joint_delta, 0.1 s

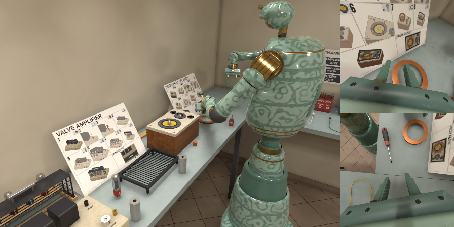R joints 56 73 -63 95 -111 98 -119, 397 -395 207, -10 33 -94, 96 29 0, 41. L joints 37 8 -68 78 20 -38 -140, 502 -99 86, 59 -58 -57, -70 -71 0, 37. Torso joints 428. Base. Camera -181 1318 735, 50 -77 -40, -84 -55 0

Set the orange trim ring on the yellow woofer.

R500500500501501500501500 L490463497405463585469500 B500500500
